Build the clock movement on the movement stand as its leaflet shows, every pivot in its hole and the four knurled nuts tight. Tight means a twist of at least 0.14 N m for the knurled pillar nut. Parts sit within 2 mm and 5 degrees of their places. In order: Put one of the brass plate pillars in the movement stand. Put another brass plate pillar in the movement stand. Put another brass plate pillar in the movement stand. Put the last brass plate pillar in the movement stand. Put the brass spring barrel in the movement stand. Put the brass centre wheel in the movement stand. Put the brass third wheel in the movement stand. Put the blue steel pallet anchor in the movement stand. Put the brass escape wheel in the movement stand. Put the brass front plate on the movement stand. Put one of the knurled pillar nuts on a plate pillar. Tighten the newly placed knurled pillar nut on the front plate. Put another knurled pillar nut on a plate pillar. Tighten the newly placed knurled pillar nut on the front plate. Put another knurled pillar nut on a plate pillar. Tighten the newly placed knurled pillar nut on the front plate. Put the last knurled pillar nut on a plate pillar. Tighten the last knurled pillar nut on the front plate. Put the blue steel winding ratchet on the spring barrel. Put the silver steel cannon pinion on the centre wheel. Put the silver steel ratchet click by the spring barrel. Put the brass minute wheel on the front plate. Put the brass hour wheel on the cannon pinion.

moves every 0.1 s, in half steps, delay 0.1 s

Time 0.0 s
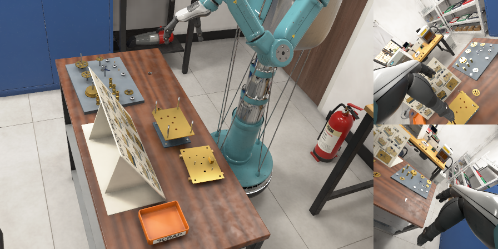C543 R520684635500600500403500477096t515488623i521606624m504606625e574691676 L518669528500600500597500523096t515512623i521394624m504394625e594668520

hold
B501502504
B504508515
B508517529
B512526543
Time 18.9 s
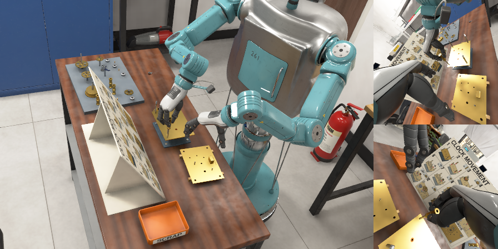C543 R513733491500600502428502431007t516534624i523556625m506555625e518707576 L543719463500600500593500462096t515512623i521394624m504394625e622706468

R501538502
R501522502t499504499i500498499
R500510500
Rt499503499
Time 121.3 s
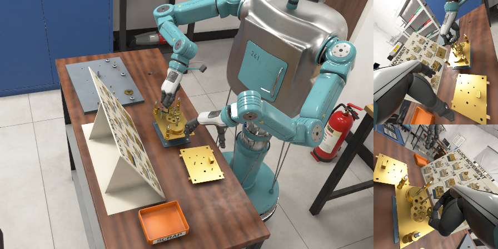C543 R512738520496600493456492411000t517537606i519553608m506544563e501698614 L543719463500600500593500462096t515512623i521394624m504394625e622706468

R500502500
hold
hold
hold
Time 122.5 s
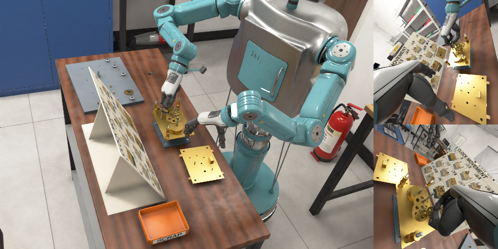C543 R511739519496600493456492411000t517537606i519553608m506544563e502699614 L543719463500600500593500462096t515512623i521394624m504394625e622706468

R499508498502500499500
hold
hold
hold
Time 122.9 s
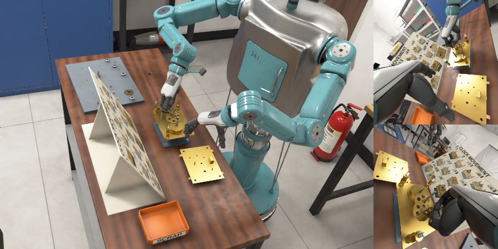C543 R511740519496600494455493411000t517537606i519553608m506544563e502699614 L543719463500600500593500462096t515512623i521394624m504394625e622706468

hold
Rt500502499i500498499
Rt500500501i500499500
Rt500499500i500501500
Rt500498500i500502500
Rt500497500i500503500
Rt500497500i499504500m500500501
Rt500495500i499508500m500499505
Rt500497500m500498507
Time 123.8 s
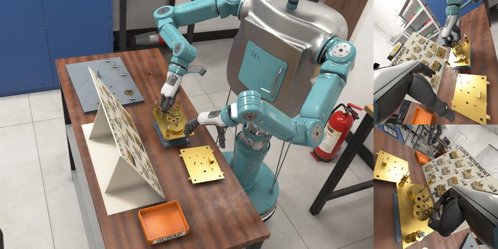C543 R511741519496600494455493411002t517533606i519557608m506544563e502700614 L543719463500600500593500462096t515512623i521394624m504394625e622706468

Rm500499507
Rm500500506
Rm500501504
Rm500501503
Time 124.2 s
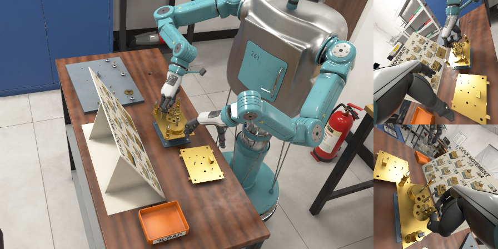C543 R511741519496600494455493411007t517531606i518563608m506543573e502700614 L543719463500600500593500462096t515512623i521394624m504394625e622706468

hold
hold
R499486507 L506510504501494502500t500495501i500505501m500506500
R497470519 L513524512500484506500t500489501i500511501m500511500
R490458543502498499500 L524552522500466515500t500489501i500512501m500512500
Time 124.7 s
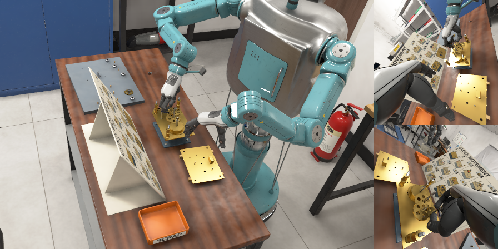C543 R511738521496600494455493411007t517531606i518563608m506544574e501698615 L544721464498600500594502467092t515507624i521401626m504400625e625710469

R483452570504496498500 L534578531501452523500t500487500i500512500m500512500
R477452587506494498500e493446589 L542594539502444527500t500488500i500511500m500512500
R476454594505494496500 L543598541502442527500t500488500i500511500m500512500
R477454596503494497500 L539592536502444525500t500487500i500511500m500512500
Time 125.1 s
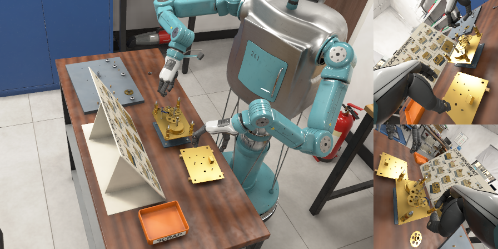C543 R507728538498600497458496409007t517531606i518563608m506544574e500688633 L551739471480598496598520506061t515491624i521416626m504415625e646731482

R477456596504494498500 L533584534501450523500t500489500i500511500m500512500
R476458594506496498500 L524564522500468515500t500497500i500502500m500501500
R477464587505496496500 L513546512t501485497i500510498m500505498
R483480565503496497500 L505526502500498500500t500499500i500503500m500503500
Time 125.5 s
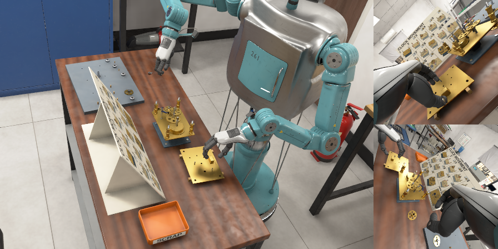C543 R502720555499600499461498408007t517531606i518563608m506544574e507677653 L556752476470595491591531529044t515483624i521423626m504423625e659740498

R489496541 Lt500496500i500505500m500503500
R495504519 Lt501485497i500512498m500507499
R498502505 Lt500502500i500499500m500500501
Lm500499501
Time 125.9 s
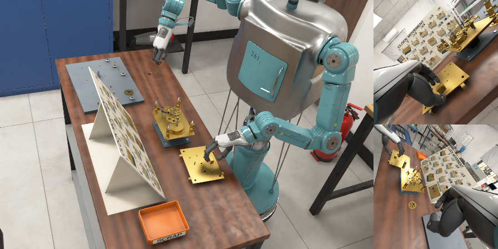C543 R500719563500600500462500407007t517531606i518563608m506544574e510673659 L556754476471595491591531529022t516470623i521435624m504430624e659740499

Li500492501m500497501
hold
hold
hold
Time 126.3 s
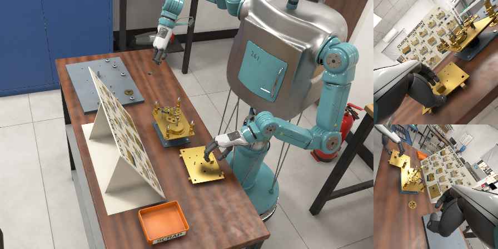C543 R500718563500600500462500407007t517531606i518563608m506544574e510673658 L556754476471595491591531529038t515480624i521427625m504427625e659740499

hold
L503506503500498500500
L504512505
L503514503
L501514502
hold
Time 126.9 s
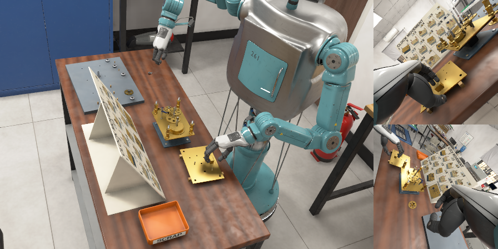C543 R500718563500600500462500407007t517531606i518563608m506544574e510673658 L557757476471595491590531530038t515480624i521427625m504427625e660741500

L500504500
hold
Lt500495500i500504500m500505500
hold
Li500504500m500505500
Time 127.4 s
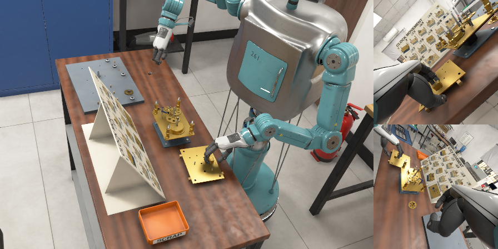C543 R500718563500600500462500407007t517531606i518563608m506544574e510673658 L557757476471595491590531530032t515477624i521429625m504430626e660741501

Lt500497500i500505500m500501499
Lt500497500i500499500
Li500499500
Lt500497500
Lt500501500i500501500
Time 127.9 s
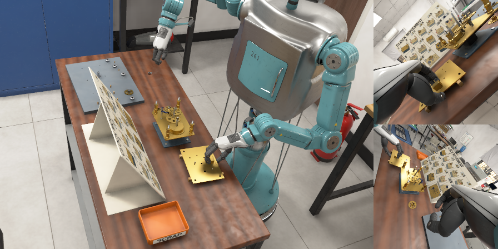C543 R500718563500600500462500407007t517531606i518563608m506544574e510673658 L557757476471595491590531530028t516473624i521430625m504430625e660741501

Lt500492498i500508498m500503499
Lt501482495i499514497m500507498
Lt502476492i499517495m500509497
hold
Li500517495m500509497
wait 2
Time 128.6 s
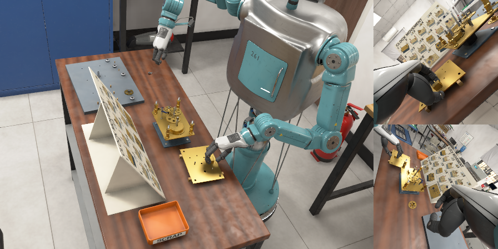C543 R500718563500600500462500407007t517531606i518563608m506544574e510673658 L557757476471595491591530530023t515469623i522432625m504431625e660741500

L500492500
L500488500t502482494i499516495
L500480500
L500476500
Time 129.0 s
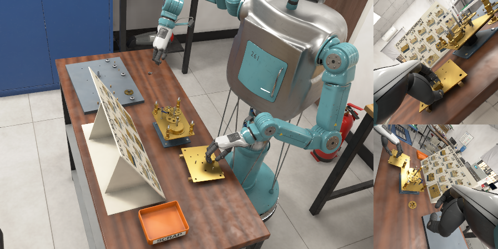C543 R500719563500600500462500407007t517531606i518563608m506544574e510674658 L557755476472596491591530530017t515467623i522435625m504434624e660740500

L500482500
L500488500
L500492500499500503500
hold
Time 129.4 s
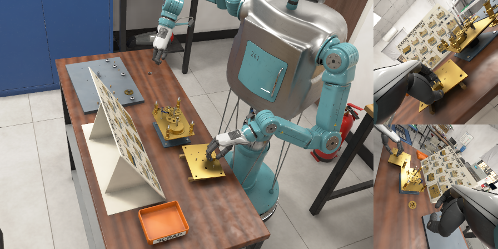C543 R500718563500600500462500407007t517531606i518563608m506544574e510673658 L557753476471595491591530530017t515467623i522436625m504434624e659740499

hold
L501482502
L501462502
L500438500
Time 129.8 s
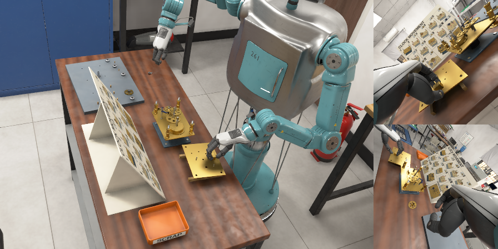C543 R500718563500600500462500407007t517531606i518563608m506544574e510673658 L557748476471595491591530530017t515467623i522436625m504434624e658740498

L500426500e469492482
L499420503
L495422509
L484428519
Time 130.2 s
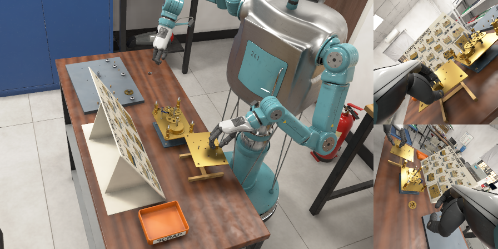C543 R500718563500600500462500407007t517531606i518563608m506544574e510673658 L556734477471595491590531530017t515467623i522436625m504434624e651738494

L471440536
L462456550502496499500e431490500
L457470559504494498500e434484492
L454480562502494499500e444476484
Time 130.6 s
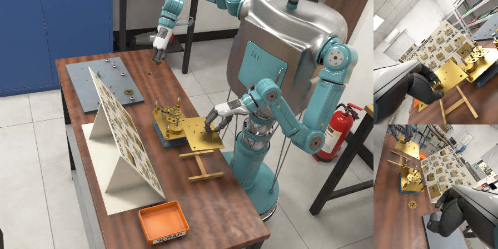C543 R500719563500600500462500407007t517531606i518563608m506544574e510674658 L549725487472596492590529532017t515467623i522436625m504434624e637735492

L454488562502494499500e447472481
L454492562502494499500e446470485
L454496562504496498500e445468488
L452496563504496498500e442464491
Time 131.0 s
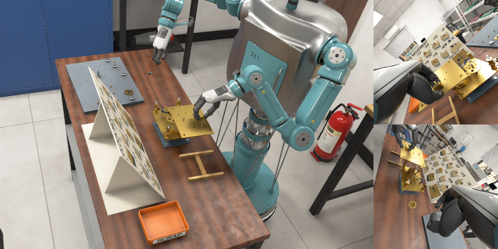C543 R500718563500600500462500407007t517531606i518563608m506544574e510674658 L539724500475596492589527537017t515467623i522436625m504434624e625729489

L454498562502496499500e443472508
L455496559502494499500e445482529
L458498556e451488538
L469500541503498501500
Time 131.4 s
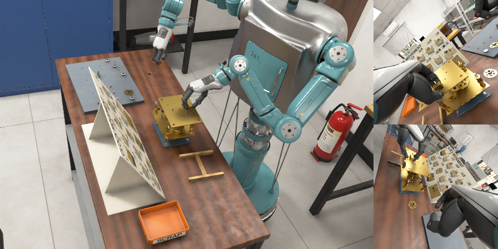C543 R500719563500600500462500407007t517531606i518563608m506544574e510673658 L528724513477597493588524540017t515467623i522436625m504434624e613724493

L482504525501498502500
L493502509
L500500504
hold
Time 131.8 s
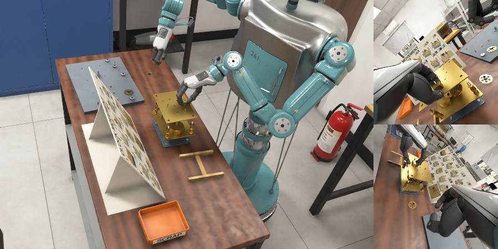C543 R500719563500600500462500407007t517531606i518563608m506544574e510673658 L527725515477597493588524541017t515467623i522436625m504434624e611724496

hold
L502500504
L502500506499498503500
hold
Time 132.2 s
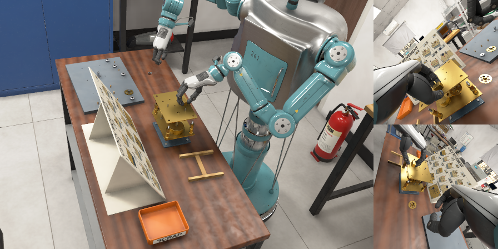C543 R500719563500600500462500407007t517531606i518563608m506544574e510673658 L527726516476597493588524542017t515467623i522436625m504434624e611725496

hold
hold
L502504499
L503508501
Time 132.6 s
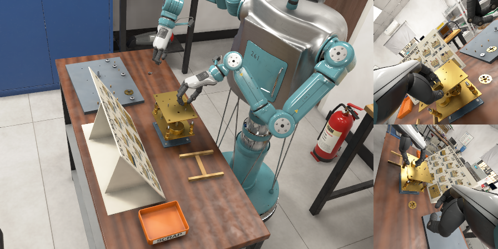C543 R500719563500600500462500407007t517531606i518563608m506544574e510673658 L527726516476597493587525542017t515467623i522436625m504434624e612725496

L501512502
L500512500
L500512500
L500508500
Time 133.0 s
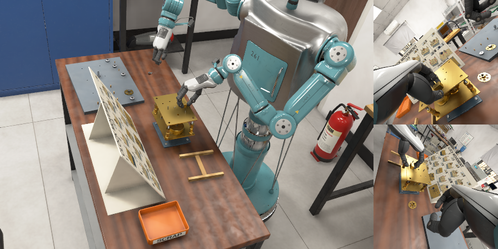C543 R500719563500600500462500407007t517531606i518563608m506544574e510673658 L527729516476597493587525542017t515467623i522436625m504434624e613726497

L501504502
hold
hold
hold
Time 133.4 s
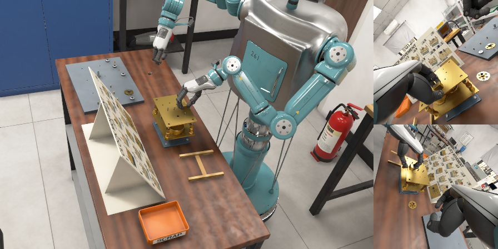C543 R500719563500600500462500407007t517531606i518563608m506544574e510673658 L527730516476597493587525542017t515467623i522436625m504434624e614727497

hold
L500500500
L500504500
L502508499
L502506499
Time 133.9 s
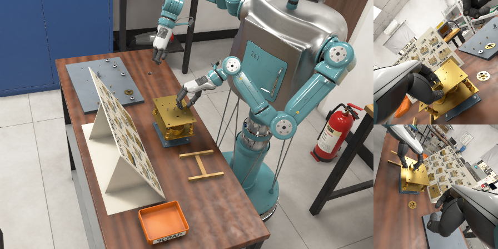C543 R500719563500600500462500407007t517531606i518563608m506544574e510673658 L527731516476597493587525542017t515467623i522436625m504434624e614727497

hold
L500498500
L500498500
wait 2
L500502500
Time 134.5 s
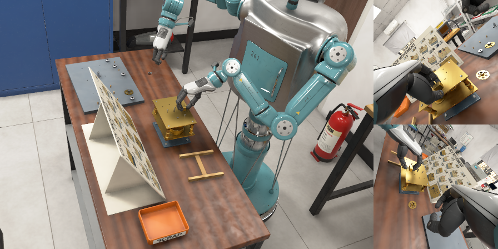C543 R500719563500600500462500407007t517531606i518563608m506544574e510673658 L527732516476597493587525542017t515467623i522436625m504434624e615727497

L500506500499498503500
L501508502
L500508500
hold
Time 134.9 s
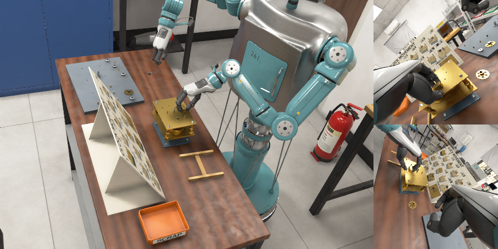C543 R500719563500600500462500407007t517531606i518563608m506544574e510673658 L527734516476597492587525543017t514467623i522436625m504434624e616728497

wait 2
L500504500500500500500t503483494i499512496m501505499
Lt502494498i499505498m500501500
Lt501506501i499496500m500497501
L500504500500500500500t501511502i499494501m500495501
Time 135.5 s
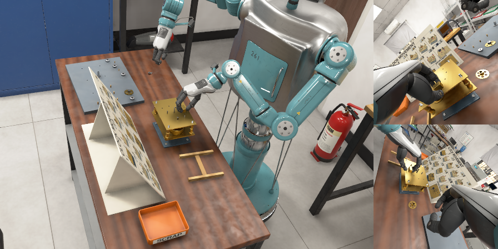C543 R500718563500600500462500407007t517531606i518563608m506544574e510673658 L527734516476597492587525543018t515467623i521434625m504433625e616728497

Lt501512502i500494501
Lt501513501
Lt501513502i500499500
Lt500513502
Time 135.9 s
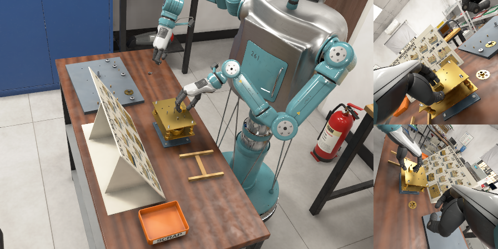C543 R500719563500600500462500407007t517531606i518563608m506544574e510673658 L527734516476597493587525543031t515475624i521429626m504429625e616728497

Lt500503501
Lt500497500
Lt500495499
hold
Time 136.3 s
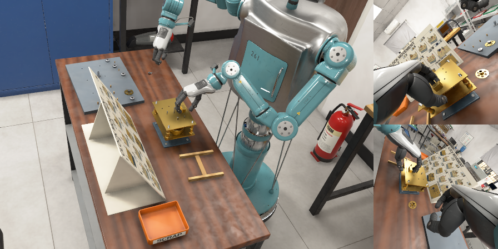C543 R500718563500600500462500407007t517531606i518563608m506544574e510673658 L527735516476597492587525543036t516480625i521429626m504429625e616728497

hold
Rt501500501i500501502m500500501 Lt500499500
Rt501494508i499510511m499501510
Rt501480517i500524517m498513533
Rt498465516i503534513m499541547
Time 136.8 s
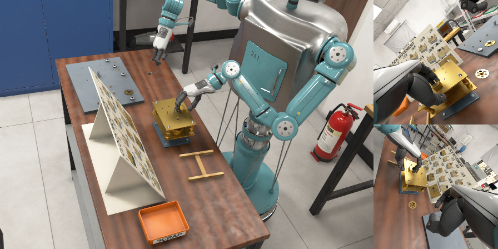C543 R500718563500600500462500407032t518518620i517581623m505549598e510673658 L527735516476597493587525543033t516477624i521429626m504429626e616728497

Rt498465508i506530504m501554538
Rt498477500i506517500m502548517
Rt499490498i504508499m502527502
Rt499496499m500512499
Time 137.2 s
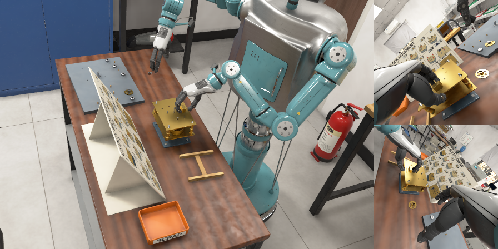C543 R500718563500600500462500407096t516489623i524605624m506602626e510673658 L527735516476597492587525543033t516477624i521429626m504429626e616728497

hold
Rt500502501i500499500m500499500
R495502498500496500500t500511501i500494501m500493500 L501492497
R490506496500490500500t500512501i500490501m500488500 L503478492
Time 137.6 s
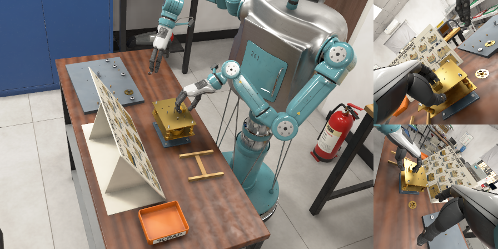C543 R500719563500600500463500407096t515490624i524601626m506603625e510673658 L527734516476597493587525543033t516477624i521429626m504429626e616728497

R482518492500474500500t500512501i500491500m500488500 L506464474499508498500
R472530490500454500500t500508501m500488500 L513456447499522492500
R466540486497444499500t500504499i500493499m500488500 L520460423499536487500e523456413
R462544481497440499500t500503498i500491499m500488500 L524468406498544486500e537450401
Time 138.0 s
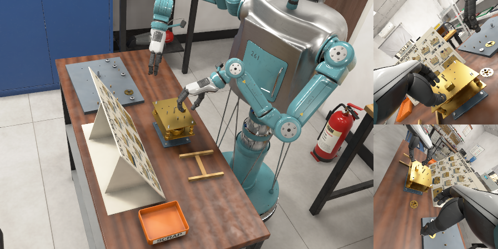C543 R494725560501600499497499400069t515504625i524589626m506586625e508676656 L531725504481598495595520525033t516477624i521429626m504429626e617723487

R460548482497438499500t500507499i500490500m500488500 L527474398498546486500e543450411
R459550484498436501500t500510500i500488500m500488500 L527478398500546485500
R459550484496438502500t500511500i500488500m500488500 L527478398500546485500
R460550482496438502500t500511500i500488500m500495500 L527480398500546485500
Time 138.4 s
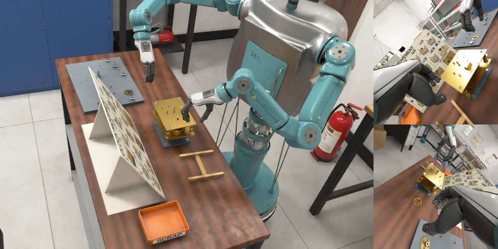C543 R485736556503600498541497409043t515515625i524574625m506571625e503685644 L537721482491600499599509492033t516477624i521429626m504429626e626712471

R458548483498438501500t500510500i500495500m500495500 L526480401498546486500
R458548483498438501500t500509500i500495500m500498500 L525482403499546487500
R463546485498440501500t500502499m500496499e483516395 L521492424500536489500
R469542487498442501500t500501500m500499500e490508392 L513504452500520494500
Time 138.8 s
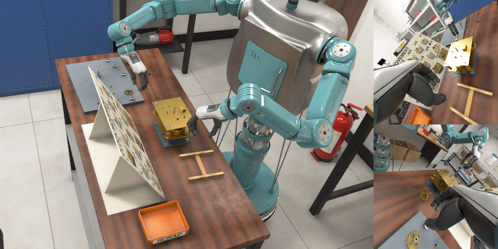C543 R478745553505600497573494432030t515523624i524569626m506568625e499692623 L542718465499600501594501466033t516477624i521429626m504429626e627702463

R475534491499456503500t500501500 L508508477498508496500
R482532494t500506499i500498499m500498499 L503504492
R488524498t500502500i501500500m500501500 L500502500500500500500
R494512500501500502500t500501500i500501500m500501500
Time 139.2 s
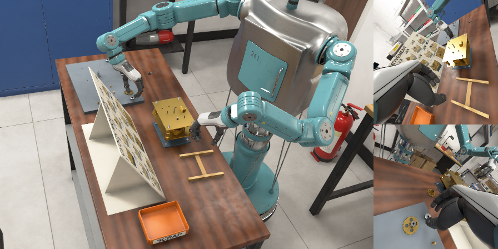C543 R474751551505600497585494448025t515526624i524567625m506566625e500693609 L543719462500600500593500462033t516477624i521429626m504429626e627701463

R498504501 L500500500
hold
hold
R498506501
